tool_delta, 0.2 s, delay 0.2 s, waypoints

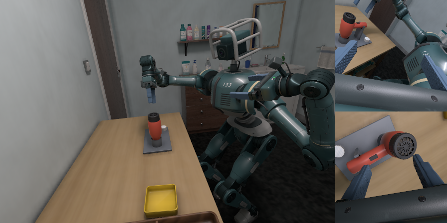R -105 284 853, 6 93 -37, -11 -36 -93, 72. L 259 174 605, -56 18 81, 75 -30 59, 110. Base. Camera 530, -3 38 92, 100 9 0

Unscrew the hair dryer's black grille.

R502529522524485566501 B500500500
